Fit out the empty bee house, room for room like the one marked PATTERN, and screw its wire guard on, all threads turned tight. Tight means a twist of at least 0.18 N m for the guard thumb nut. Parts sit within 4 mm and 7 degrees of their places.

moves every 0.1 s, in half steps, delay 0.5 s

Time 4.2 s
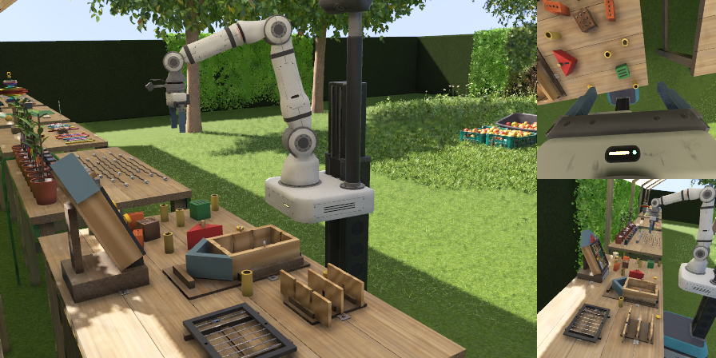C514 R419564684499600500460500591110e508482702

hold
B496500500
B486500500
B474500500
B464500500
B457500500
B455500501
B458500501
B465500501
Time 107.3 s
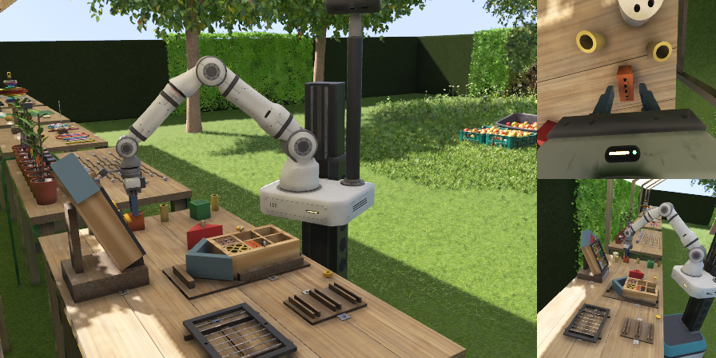C514 R382632656500600500463500593045e451515671

R502500500500500500460
R500500500500500500465
hold
hold
hold
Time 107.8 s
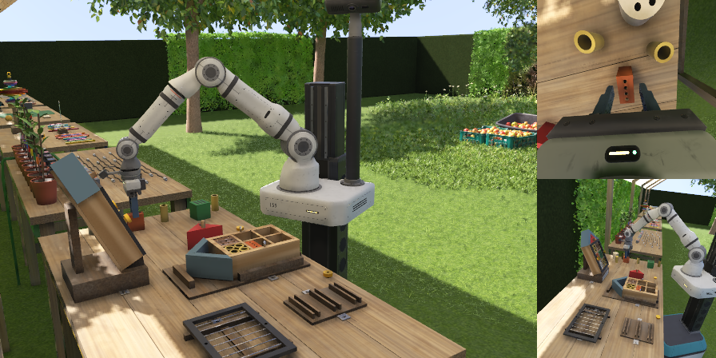C514 R382633656500600500462500592039e451515671

hold
R502480498
R505460492500498500500
R516444479500492500500
R531438465500486500500
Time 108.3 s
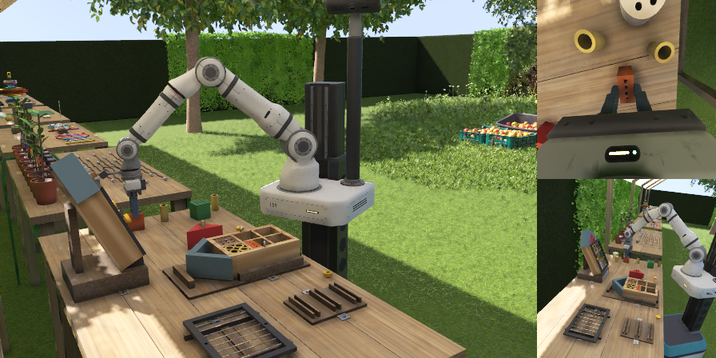C514 R382633656500600500462500592027e451515671

R554440443500478500500
R572446422500470500500
R583458413500462500500
R587470412498458500500
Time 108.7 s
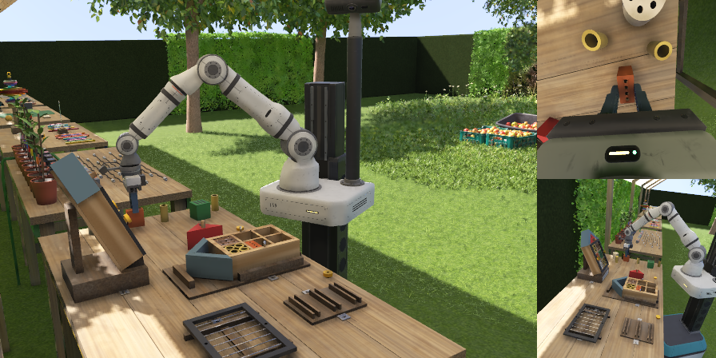C514 R383626654500600500460500591027e455511671

R591478414498456500500
R593482414500452498500
R594486415500450498500
R596488417500450498500
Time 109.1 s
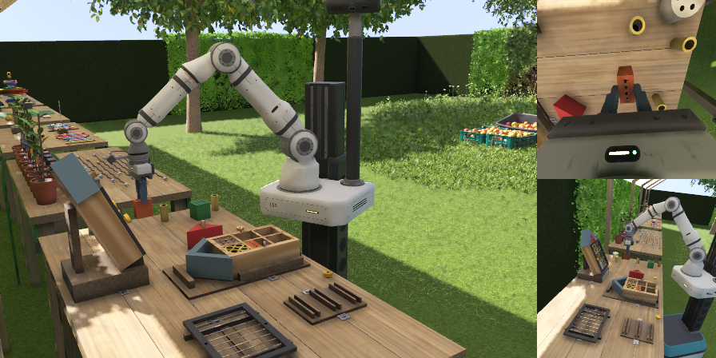C514 R397615639500600500441499581027e467502665

R600490419498448500500
R602490421498446500500
R602490423500448498500
R604492425500448498500
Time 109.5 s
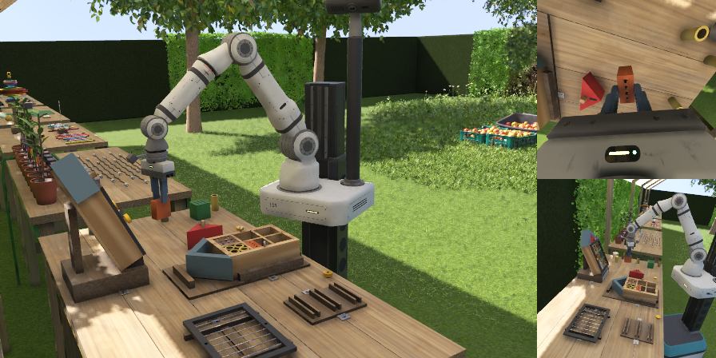C514 R417611620500600500417500556027e480496659

R605492428498448498500
R607490430498450500500
R607490430500452500500
R609492432500454498500
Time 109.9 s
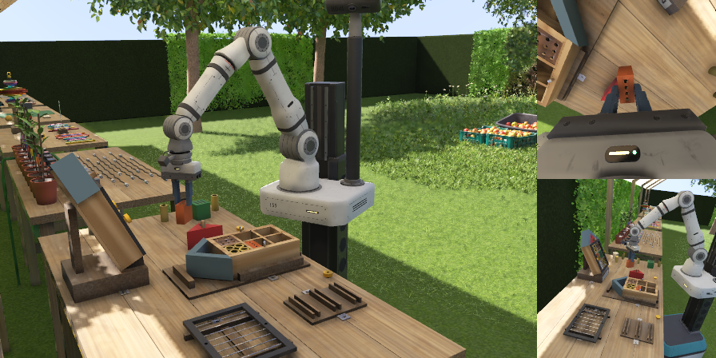C514 R439609604500600501402500520027e491492654

R604492440500460498500
R598492445498464498500
R589494452498470498500
R578498459500476500500
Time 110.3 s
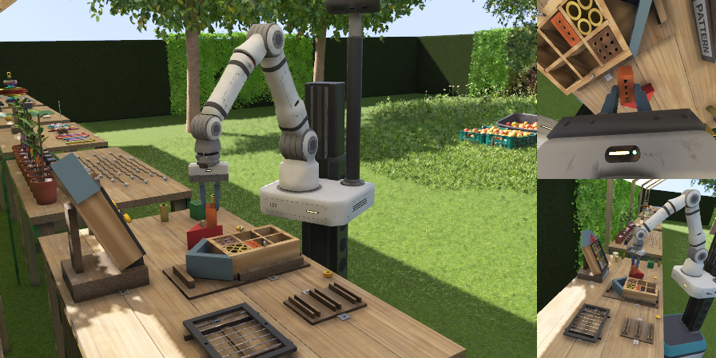C514 R462607589500600501401500483027e501491649

R561506468500482500500
R544516476500488500500
R523524488
R508524497
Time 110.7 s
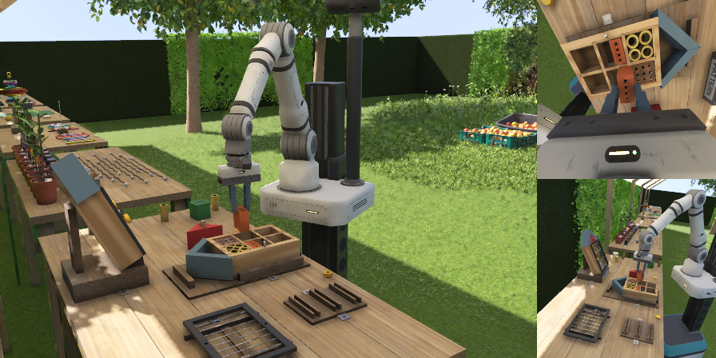C514 R484606577500600500410500457027e509491645

R500514500498500498500
hold
R500500502500500500500
hold
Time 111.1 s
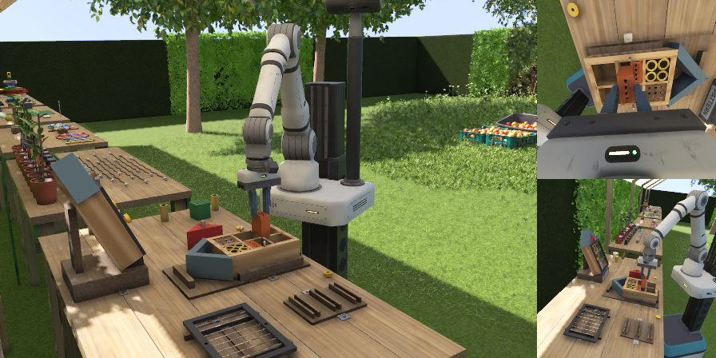C514 R494609572500600501414500449027e513492641

R500498500
hold
hold
hold
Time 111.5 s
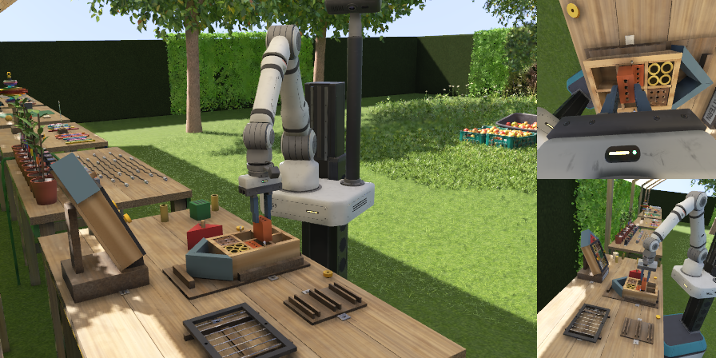C514 R494611572501600500414501449027e512493640

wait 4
R500506502490500503500
R501514506483500508500
R503510510487500507500
R503504510
R501504506502500498500
R500506500506500499500
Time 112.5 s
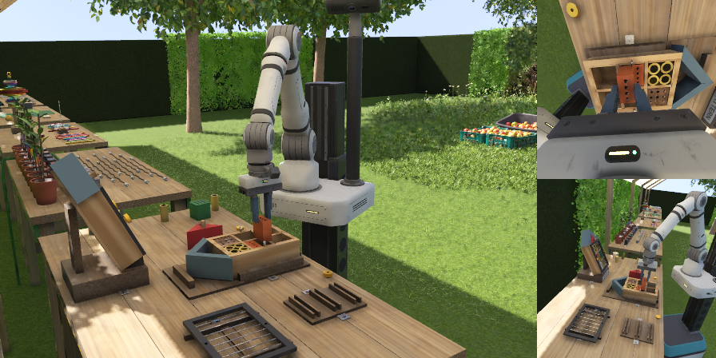C514 R494613572499600496414497449027e513492641

R498512496510500497500
R499518494514500497500
R498518496
R500508500504500498500
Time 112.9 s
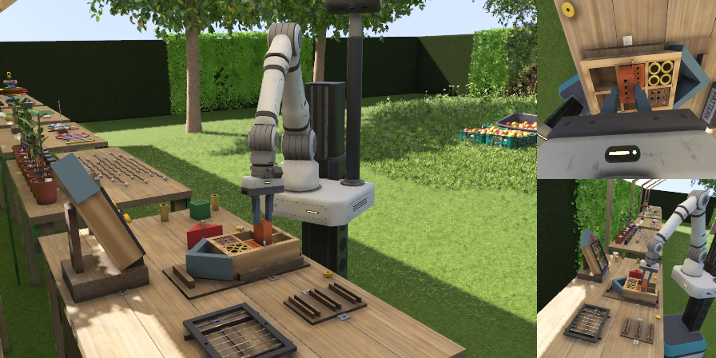C514 R494614573497600493414494449027e513491643

R500496502
hold
R500502500
R500518500
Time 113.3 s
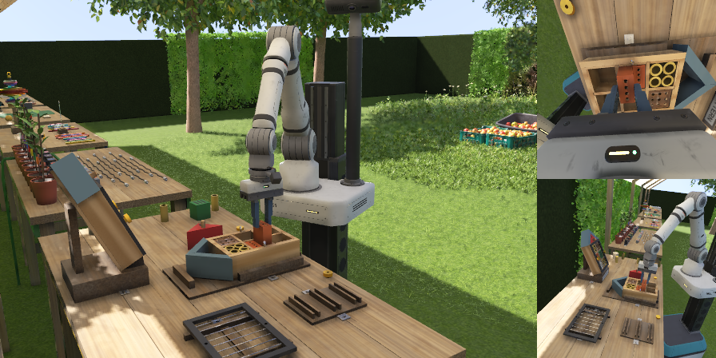C514 R494617572498600500414499449027e512494638

R500536500
R500544500
R500538500
R500522500
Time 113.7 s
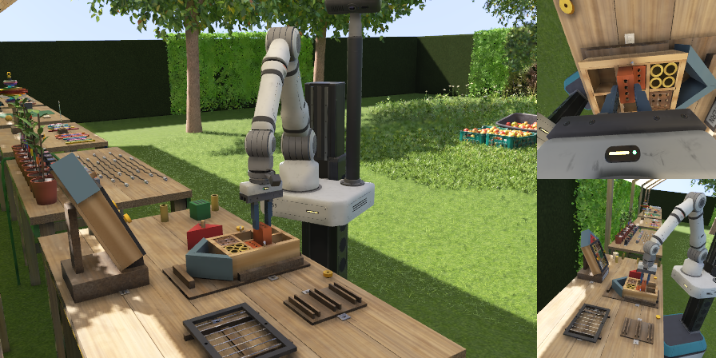C514 R494617572499600500414499449027e512494637

R500508500500500500511
hold
hold
R500500500
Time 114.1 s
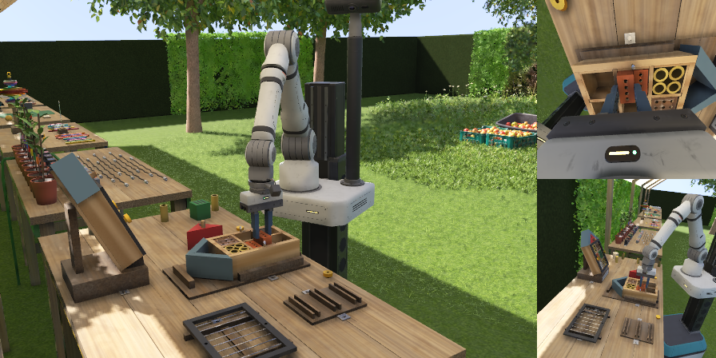C514 R494625572499600500414499449027e510498632

hold
hold
hold
R493486509500500500536
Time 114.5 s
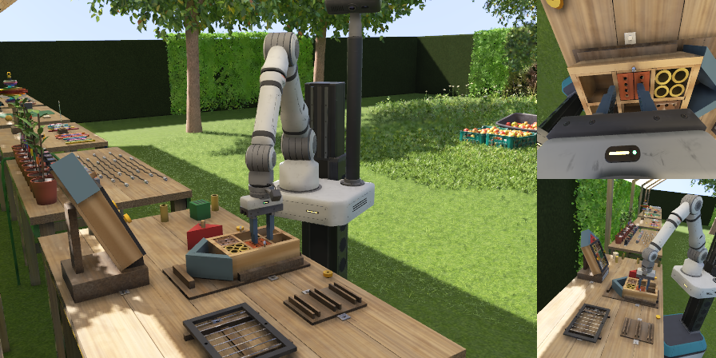C514 R494626572499600500414499449038e510498631

R482474522
R464476543
R448486563500498500500
R434494584
R426496601500496500500
R423496609
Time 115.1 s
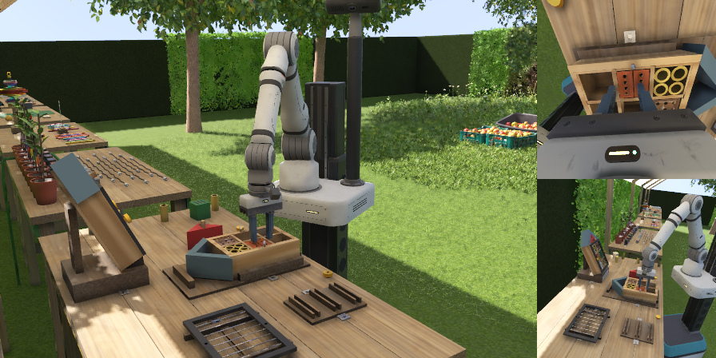C514 R491623575499600500414499449048e510497634

R425496611500496500500
R427496612500496500500
R431496614500496500500
R435496616502496500500
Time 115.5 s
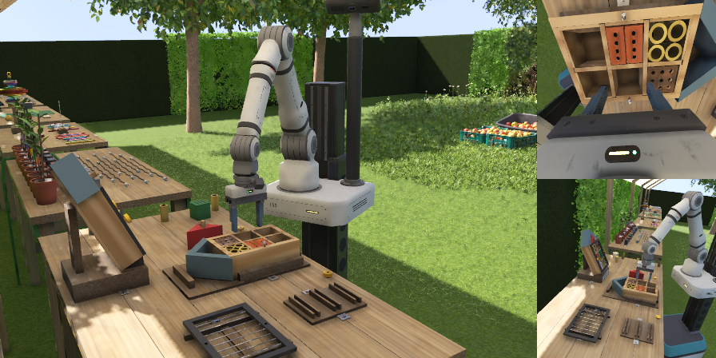C514 R476622594499600500415499447074e505492645

R437496619502496500500
R441496619502496500500
R442496621
R446496623500496500500
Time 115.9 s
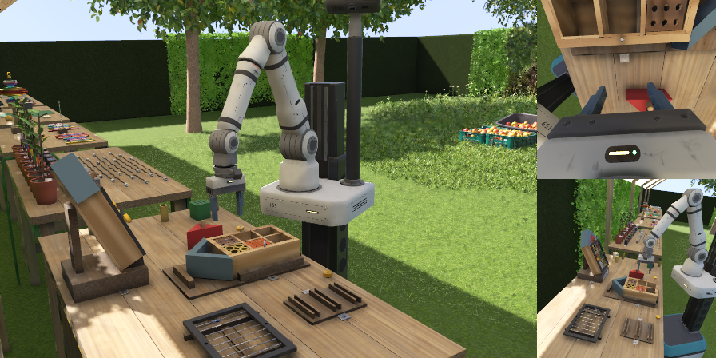C514 R463621615500600499417499445074e499488657

R450496624
R454496620502496500500
R457498614
R464498605502498500500
